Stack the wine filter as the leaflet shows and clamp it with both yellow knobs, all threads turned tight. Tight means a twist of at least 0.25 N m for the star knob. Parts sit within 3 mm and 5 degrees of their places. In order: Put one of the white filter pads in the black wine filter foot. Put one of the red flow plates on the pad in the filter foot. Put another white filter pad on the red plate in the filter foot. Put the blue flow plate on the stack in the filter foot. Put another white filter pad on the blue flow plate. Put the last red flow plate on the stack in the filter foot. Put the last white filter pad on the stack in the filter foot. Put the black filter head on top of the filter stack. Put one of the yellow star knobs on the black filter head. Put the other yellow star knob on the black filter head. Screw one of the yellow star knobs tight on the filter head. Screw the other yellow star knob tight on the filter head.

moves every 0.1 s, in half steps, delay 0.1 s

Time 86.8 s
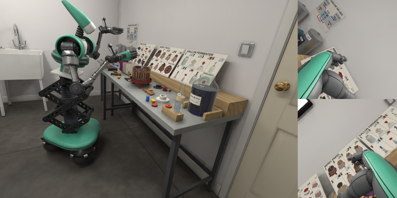C520 R461526602520499598594472481096t515488623i521606624m504606625r487607622l472604602e378592523 L425475717600494505505502400096t515512623i521394624m504394625r487393622l472396602e346550722

hold
R500496500 L498496501
R498486501e497488505 L496486499e511496496
R496474499e492476507 L496474499e519490492
R496462499499500498500e489462505 L494462500499500498500e515480489
R497458499e491454505 L496458499e513472488
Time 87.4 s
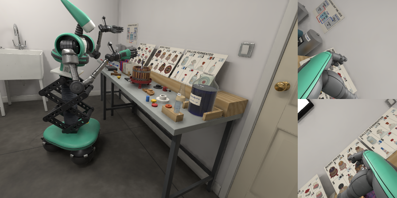C520 R460521602520499598594471481096t515488623i521606624m504606625r487607622l472604602e377588524 L424470717600494505505501400096t515512623i521394624m504394625r487393622l472396602e348547721

R498448501e495450506 L497448499e515462489
R500446500e498450507 L500446500e516458491
R500450500500500500500e497450505 L500450500500500500500e514460490
R500456500e494452502 L500456500e511466488
R500462500e491454499 L500460500e509470487
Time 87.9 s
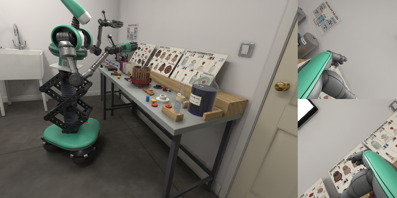C520 R460507602520499598594470481096t515488623i521606624m504606625r487607622l472604602e376574526 L423456716600493505505502400096t515512623i521394624m504394625r487393622l472396602e352536718

R500462500e492454500 L500462500e509470487
R500458500e494454502 L500460500e510468486
R500460500e494454502 L501460502e510470486
R500460500e494454500 L501458502e510468486
R500462500e494454500 L500460500e510470484
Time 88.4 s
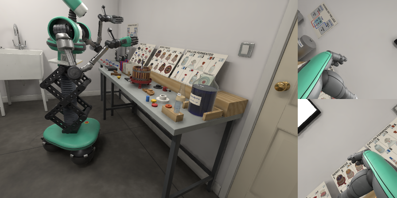C520 R460496602520499598594471481096t515488623i521606624m504606625r487607622l472604602e374562526 L423445717600493505505502400096t515512623i521394624m504394625r487393622l472396602e355527715

R500460500e494454502 L500460500e512468484
R500460500e494456502 L502460499e514468483
R500458500e496456501 L502460499e514468483
R502460499e496456501 L502460499e514468483
R502462499e494456502 L502462499e513470481
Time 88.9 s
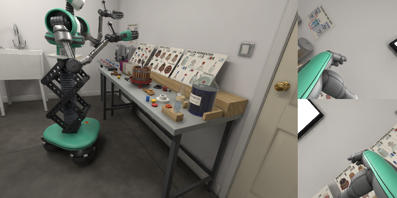C520 R460486602520499598594471481096t515488623i521606624m504606625r487607622l472604602e373549526 L424435717600494505505502400096t515512623i521394624m504394625r487393622l472396602e358518710

R500460500e496456501 L503460501e518468478
R500462500e496456501 L501460502e520470477
R502464499501500502500e494458502 L500462500e520472475
R502464499e494458502 L502464499e521472473
R500468500e492458500 L502468499e522476468
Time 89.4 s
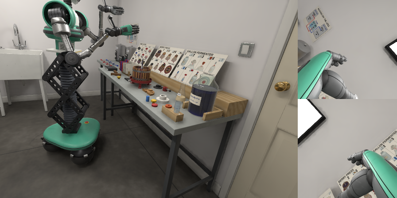C520 R461474602520499598594471481096t515488623i521606624m504606625r487607622l472604602e372538526 L424423717600494505505502400096t515512623i521394624m504394625r487393622l472396602e363511704

R500478500e489464499 L502478499e520484464
R500488500e494478500 L500488500e523494466
Re498494501 Le521500475
L503500501
hold
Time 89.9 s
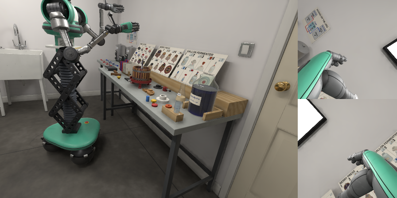C520 R461473602520499598594471481096t515488623i521606624m504606625r487607622l472604602e370533526 L425421717600494505505502400096t515512623i521394624m504394625r487393622l472396602e368510697

hold
hold
B500498502
B501490510
B502478521
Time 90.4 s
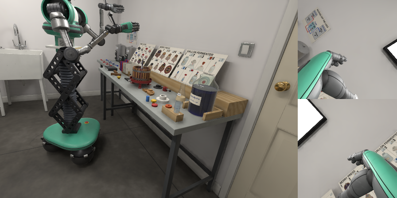C520 R461472603518499598594471483096t515488623i521606624m504606625r487607622l472604602e372533525 L422422718600494507507501400096t515512623i521394624m504394625r487393622l472396602e367510696

L501494489501500502500 B504467532
B506457541
L504494484 B507450548
R505500494 B507445553
B508444555
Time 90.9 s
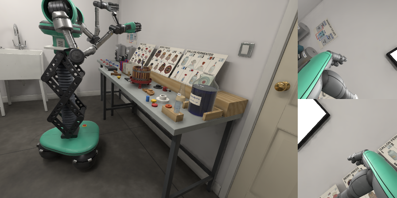C520 R465472599503498600596471497096t515488623i521606624m504606625r487607622l472604602e389533509 L410421706597494522522502402096t515512623i521394624m504394625r487393622l472396602e358509677

B508444554
B508448551
B506455544
B505464535
B503474525
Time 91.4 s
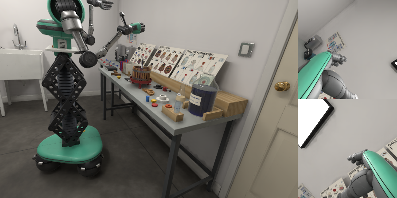C520 R472473596486498599595472513096t515488623i521606624m504606625r487607622l472604602e411533496 L399421692592494538539502408096t515512623i521394624m504394625r487393622l472396602e352509656

B501486514
hold
hold
hold
hold
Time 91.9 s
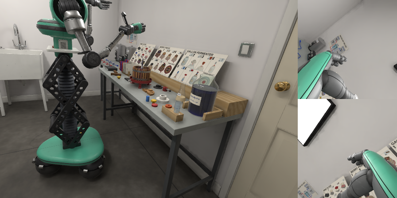C520 R471472598483499599594471516096t515488623i521606624m504606625r487607622l472604602e414533494 L396421692591494541541501409096t515512623i521394624m504394625r487393622l472396602e351509653

hold
hold
hold
hold
hold
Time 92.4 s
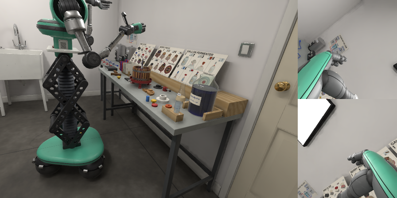C520 R472472597483499599595471516096t515488623i521606624m504606625r487607622l472604602e414533494 L396421691591494541541502409096t515512623i521394624m504394625r487393622l472396602e351509653

Li499500500m500508500r500503501
Li497500500m500530494r500525500l501510505
Li495500500m501553474r501555484l504540505
Li495500500m502550454r502558458l507562483
Lm502528458r502536448l506550456
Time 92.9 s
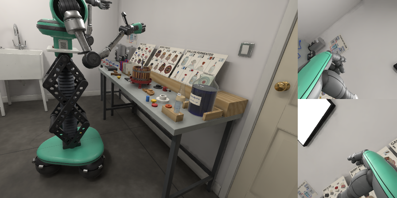C520 R472472597483499599595471516096t515488623i521606624m504606625r487607622l472604602e414533494 L397421691591494541541502409075t515512623i516395624m505448599r488449604l476439606e351509653

Lr501511463l503522457
Ll500502475
Lm500501498l500500494
Ll501500498
Ll501500498
hold
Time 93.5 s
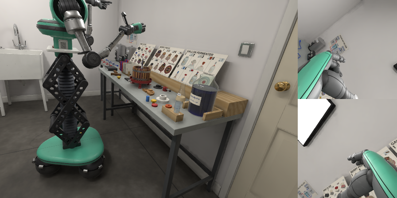C520 R472472597483499599595471516096t515488623i521606624m504606625r487607622l472604602e414533494 L396421691591494541541502409072t515512623i515395624m506457574r490460567l479461560e351509653

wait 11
L505502503501500502500
L520512511499500511500e504502499
L542528521501502523500e511502495
L566546532500504535500e516504491
L590568539502506547500e520504490
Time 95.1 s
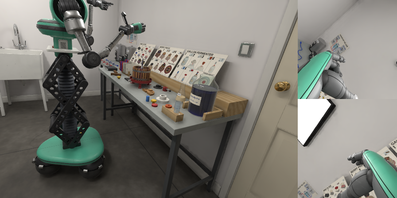C520 R471472597483499599595471516096t515488623i521606624m504606625r487607622l472604602e414533494 L403426694592505540539507408072t515512623i515395624m506457574r490460567l479461560e353509652

L609590540504508561500e523506487
L624616537508512573500e528506483
L636636527511516582500e531506480
L638658514514522592500e535506477
L632672501519528597500e536506474
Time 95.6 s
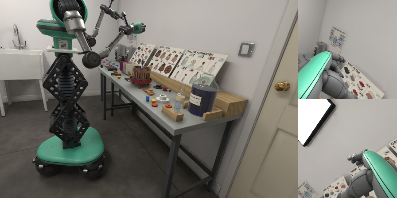C520 R471472597483499599595471516096t515488623i521606624m504606625r487607622l472604602e414533494 L437463703569565532510535407072t515512623i515395624m506457574r490460567l479461560e361511647

L620682488522534600500e533506473
L602684477525538601500e533504473
L582678468528540598500e531504472
L562666464529540594500e529504472
L543650464527540588500e526504475
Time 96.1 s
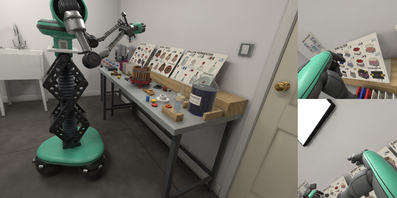C520 R472472597483499599595471515096t515488623i521606624m504606625r487607622l472604602e414533494 L459507698510592537450537422072t515512623i515395624m506457574r490460567l479461560e370511640

L526628469524538578500e522504476
L515604474523534566500e519502480
L509580481519528555500e514500483
L504558486513522542500e511500488
L500534492508514525500e506502492
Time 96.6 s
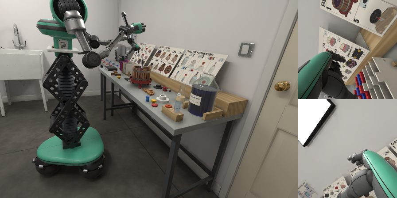C520 R472472597483499599595471516096t515488623i521606624m504606625r487607622l472604602e414533494 L462536692469575559415506448072t515512623i515395624m506457574r490460567l479461560e375512635

L499514496504506511500
L499504498501502502500
hold
hold
hold
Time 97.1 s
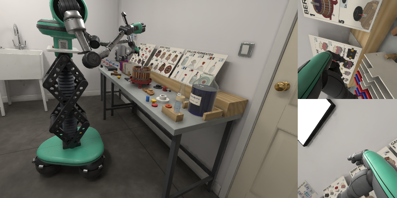C520 R472472597483499599595471516096t515488623i521606624m504606625r487607622l472604602e414533494 L462539691466571562412500452072t515512623i515395624m506457574r490460567l479461560e375512634

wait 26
L498506501t500497501i500508502
L499512503t500492502i500514502
L500524506501500502500t500489501i500516501
L500532508t500488500i500512500
L499536511t500490500i500510500
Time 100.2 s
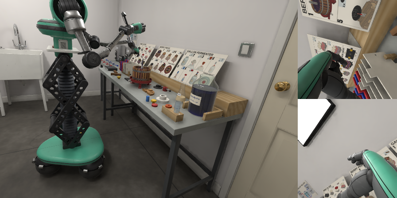C520 R471472597483499599595471516096t515488623i521606624m504606625r487607622l472604602e414533494 L462543692465570562412500452054t515502625i515411626m506457574r490460567l479461560e375512634

L499536509t500489500i500505500
L498528507502500499500t500488500i500504500
L499516504t500498500i500503500r500500499
L501508502t500488499i501517498m500500498r500500498l500499498
L500502500t500498500i500502500m500499500r501500500l500500499
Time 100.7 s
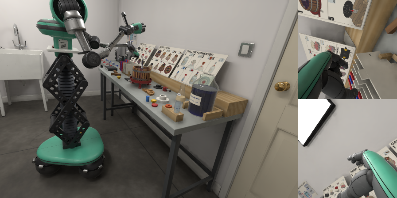C520 R472472597483499599595471516096t515488623i521606624m504606625r487607622l472604602e414533494 L462550694466570563412500452036t515489625i515420626m506457574r490460566l479461560e375513633

Lt500501500i500499500
Lt500502500i500493501m500500501r500500501l500500501
L500500500t500498500i500503500
L500510500t500495500i500505500
L500520500t500494500i500505500
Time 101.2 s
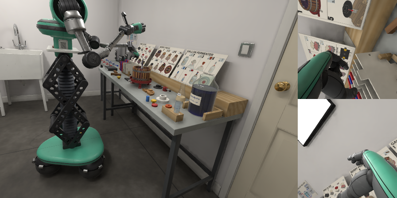C520 R471472597483499599595471516096t515488623i521606624m504606625r487607622l472604602e414533494 L462551694466570563412500452028t515484625i515425625m506456574r490460566l478461560e375513633

L500530500501500502500t500495500i500505500
L499534498t500495500i500505500
L499530498t500496500i500505500
L500522500t500495500i500505500
L500510500t500495500i500506500
